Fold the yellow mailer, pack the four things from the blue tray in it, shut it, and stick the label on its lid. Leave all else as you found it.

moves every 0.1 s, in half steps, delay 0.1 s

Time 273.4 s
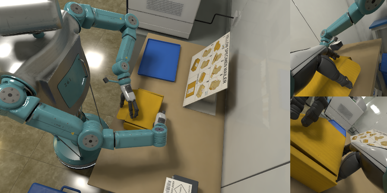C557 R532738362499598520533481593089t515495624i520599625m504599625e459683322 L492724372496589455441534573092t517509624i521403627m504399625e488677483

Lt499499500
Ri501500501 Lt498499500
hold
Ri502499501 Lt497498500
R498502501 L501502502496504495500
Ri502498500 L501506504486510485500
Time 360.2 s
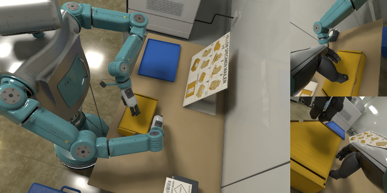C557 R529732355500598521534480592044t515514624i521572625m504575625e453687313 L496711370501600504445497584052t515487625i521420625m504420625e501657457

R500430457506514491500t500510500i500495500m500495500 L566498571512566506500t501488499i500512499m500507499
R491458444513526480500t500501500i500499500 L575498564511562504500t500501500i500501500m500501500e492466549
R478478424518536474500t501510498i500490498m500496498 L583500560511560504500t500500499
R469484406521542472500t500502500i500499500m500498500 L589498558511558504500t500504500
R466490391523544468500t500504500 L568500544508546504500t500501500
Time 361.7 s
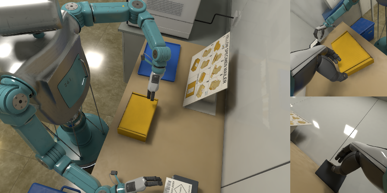C557 R527724285587547511547412506022t515528624i521565625m504566625e413714310 L522710393502599515516484597047t515484625i521423625m504422625e499649473

hold
R500502500
hold
R504502499
R527500492
R551498484 L499500498
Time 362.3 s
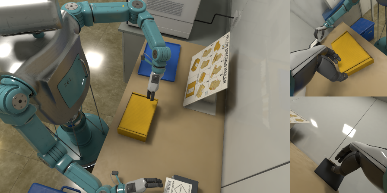C557 R529725284588547510547412505023t515528624i521565625m504566625e417714311 L521710393502599515516484597047t515484625i521423625m504422625e499649473

R552500486
R537502490
R518500494
hold
hold
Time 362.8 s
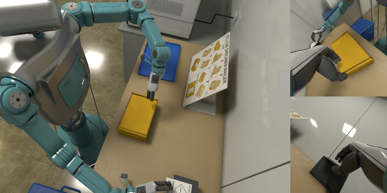C557 R537725281588547510547412505023t515528624i521565625m504566625e427709310 L521710393502599515516484597047t515484625i521423625m504422625e499649473

hold
Rt500503500i500498500m500497500
Rt500505500i500495500m500495500
Rt500505500m500495500
Rt500505500i500495500m500495500
Rt500504500i500495500m500495500
Rt500504500i500495500m500495500
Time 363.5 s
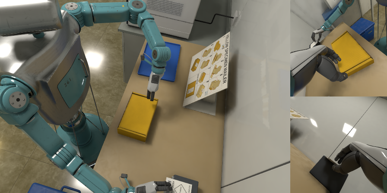C557 R537725281588547510547412505011t515534624i521560625m504560626e427709309 L521710393502599515516484597047t515484625i521423625m504422625e499649473

Rt500504500i500495500m500494500
Rt500504500i500495500m500494500
Rt500505500i500495500m500495500
Rt500501500i500497500m500499500
Rt501513495i499492496m501495497
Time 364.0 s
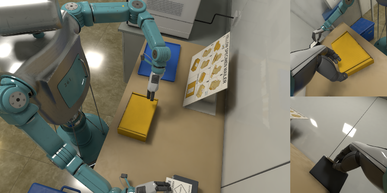C557 R537725281588547510547412505001t515537625i521554626m504554627e427709309 L521710393502599515516484597047t515484625i521423625m504422625e499649473

Rt503525488i499484492m501491494
Rt505533482i498479488m501487492
Rt504530484
R500504503i495479489
hold
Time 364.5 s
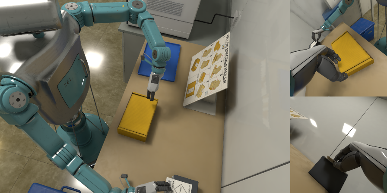C557 R538724281588546510546411505000t516542623i522553625m505553625e427709309 L521710393502599515516484597047t515484625i521423625m504422625e499649473

hold
Rt504528485
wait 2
Re495498494
hold
Re489496486
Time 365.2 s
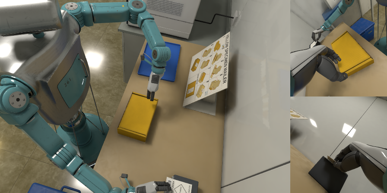C557 R538724281588546510546411505000t516542623i522553625m505553625e427708309 L521710393502599515516484597047t515484625i521423625m504422625e499649473

R501496502
R503476500
R506450498
R508426497
R507414500
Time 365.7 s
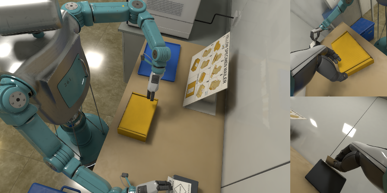C557 R538719281588547510547412505000t516543622i521552625m505552625e424708306 L521710393502599515516484597047t515484625i521423625m504422625e499649473

R504418502
R494432525
R473450568499502498500e439502468
R455466604e420496453
R448478624e428466427
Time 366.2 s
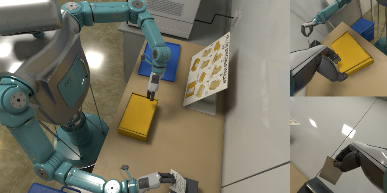C557 R537700287588547509547412505000t516543622i521552625m505552625e415706297 L522710393502599515516484597047t515484625i521423625m504422625e499649473

R448490624e454446422
R449500616t504526487i498479489e477458452
R451504612e489488488
R452502613500500500500e496510511
R454504612500502500500e500526523
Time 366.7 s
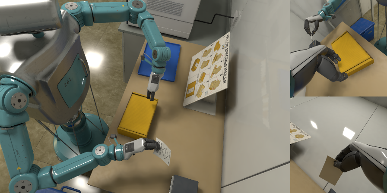C557 R523697319588547509546412505000t515543622i521552625m505552625e404698283 L521710393502599515516484597047t515484625i521423625m504422625e499649473

R453508610e502534536
R453510610e500540547
R453512610500500500500e499544558
R451516612e496548568
R452520613
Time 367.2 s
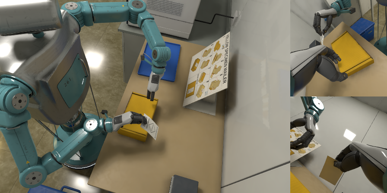C557 R510700349588547507547412504000t515543623i520552625m505552625e403707294 L521710393502599515516484597047t515484625i521423625m504422625e499649473

R461518592500500500500
R480510547
hold
hold
hold
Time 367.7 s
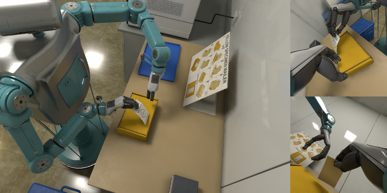C557 R502703367588547507547412504000t515543623i520552625m505552625e402715306 L521710393502599515516484597047t515484625i521423625m504422625e499649473

hold
R498524497518506494500 L486504455
R495546496532510489500 L477508412
R484548502524506492500 L473516408e512502423
R476540505 L479522428
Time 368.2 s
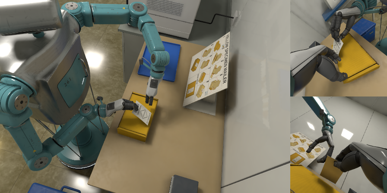C557 R501708367590543509543410492000t515543623i520552625m505552625e398717310 L519711384502599516516484597047t515484625i521423625m504422625e501650466

R476538508 L484534449499500498500
R479540508 L489544466
R485542506 L494542482
R488540504 L498534494
R492524503 L500524500
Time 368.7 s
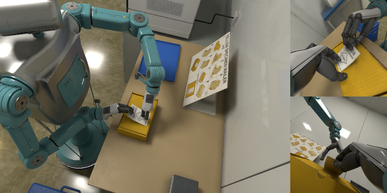C557 R495720368591541510542410488000t515543623i520552625m505552625e393717312 L515721371502599516516484597047t515484625i521423625m504422625e501655453

L498518501
L500514503
Ri499478488 Li500498500
L495498506i500497501
L486488508
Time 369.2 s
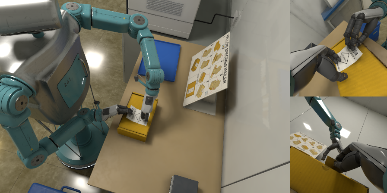C557 R495722368591541510542410488000t515543623i520552625m505552625e393717312 L515723370502599514516486598045t515484625i521424625m504423625e501656454

L473486510
L464492512e500486517
L473502510i500501499e501490512
L486510505
L496524501
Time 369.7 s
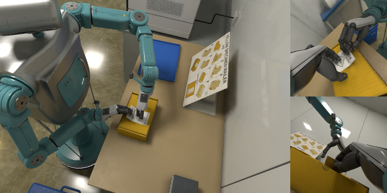C557 R495721369591541510542410488000t515543623i521552625m505552625e393717312 L509721373503599515516485597047t515484625i521422626m504422625e501653457

L498534501
L498530504i500498501
Li500495502
Li500494502
Li500493502m500497502
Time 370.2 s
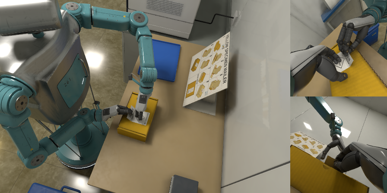C557 R495722368590542510543410488000t515543623i521552625m505551624e393717312 L508723372502599513516487598043t515484625i521427624m504424624e501655457

Rt503520491i499483492m500492496 Li500492502
R498490501t501507498i500494498m500497499 Li500491502m500496502
R497486502t500499500i500501500m500501500 Li500490501
R496484501t500499500m500502500 Li500489501
R494488502t501500499i500503500m500503500 Li500488501m500496502
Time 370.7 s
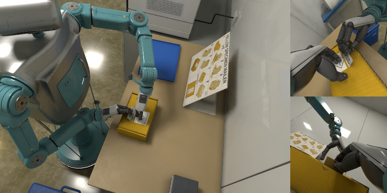C557 R495721368590541510542410488000t514537624i521552625m505551624e393717312 L508723372502599512516487598044t515484625i521427625m504424625e501655458

R492490503t501502498i500504500m500503500 Li500487501m500495502
R490492503502500499500t501500498i500507500m500507500
R488492504t502496498i500509500m500510500 Li500486501
R484492505t502497499i500508501m499510501 Li500485501
R479494506t503499499
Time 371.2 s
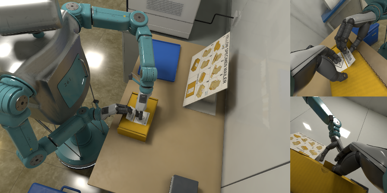C557 R494720369591541510542410488018t513527624i521561625m505560624e392717312 L508723372502599512516488598045t515484625i521425625m504423625e501655458

R476496508t504502499 Li500486500m500495502
R472496509
R468496511t505505499e485496496 Li499490500
R464498515t506506499 Li499492500
R462498516
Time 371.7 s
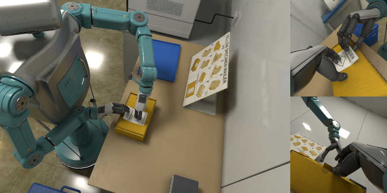C557 R489720370591540509541410488025t512524625i521564626m504565625e390717312 L507723372502599512517488598049t515484625i522418625m505422625e501655458

R470496513t507507498i501501500 Li498495500
Rt501503500 Li498497500
Rt498500501 Li498498501
R504502499 Li498499501
L506528508i498500501
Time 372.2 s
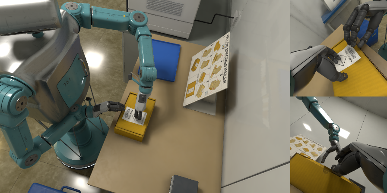C557 R484719372591541510542410488020t516530624i522565626m504565625e386717312 L507723372502599511517488598049t515484625i522417626m504422626e501656458

Rt499499500 Li498501500
R504502499 Li497502500
R506502498 Li497502500
R506502498 Li497503500
Li498504500
Li498505500
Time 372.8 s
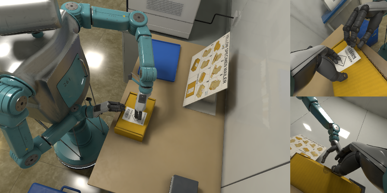C557 R484719372591541510542410487021t515529624i522565626m504565625e387717312 L507723372502599511517488598048t515484625i521419625m504423625e501656458

hold
R497494482 L507516510t500504500i498501501m500490501
R487482452 L507496510m500488501
R482476426498498501500 L486486511i499500500
R482476413495494506500 L447488512504502499500m499493501
R491478402493492510500e484432399 L438496514i502499499m500503499
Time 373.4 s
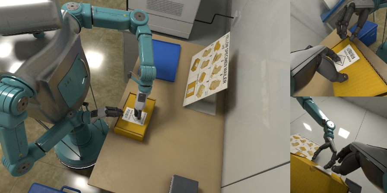C557 R481715358590543511544411490021t515529624i522565626m504565625e381710298 L503721374502599515517485597057t515488625i519419626m504412626e501653460

R507482392491490512500e497416392 L466504508502502499500m500506499
R521486387491490512500 L494512502
R526486388491490512500 L502522499
R533484393490488513500 L500522500e500506493
R542486396491488514500
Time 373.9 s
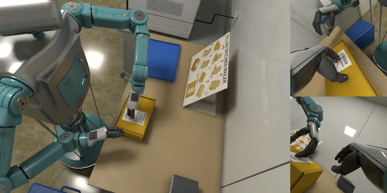C557 R485711331584553516553415501021t515529624i522565626m504565625e381690277 L498723375503599515518485597054t515488625i521419625m504419625e501654460

R536492418493492510500 L501506504
R517498460 L501490504i500498501
R504498492498500501500 L488482507
L467488512
R500500500 L464500512
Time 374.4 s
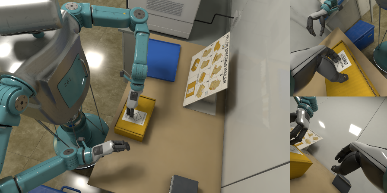C557 R491710318579559517558419508021t515529624i522565626m504565625e383676268 L495721376503599515518485597055t515488625i521418626m504418625e501652462

R500502500 L480506507
L496512501
L500522500
L500522500
hold
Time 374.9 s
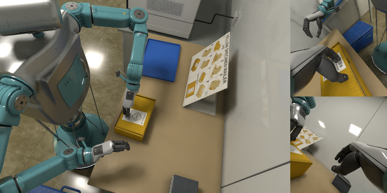C557 R490710318579559517558419508021t515529624i522565626m504565625e383677269 L493723377503599514518486597054t515488625i521419625m504419625e501654462

L501500504
L501474504i500498500
L502448503e502464503
L502438506e502458509
L507444522
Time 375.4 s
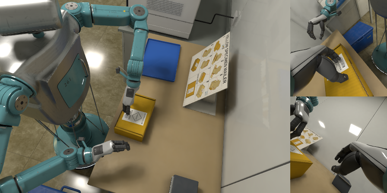C557 R491710318579559517558419508021t515529624i522565626m504565625e383677269 L493716377503599515518485597055t515488625i521418626m504418625e501650463

L517450542i500501500
L529456568
L536462591
L542468613
L550474630e448492611
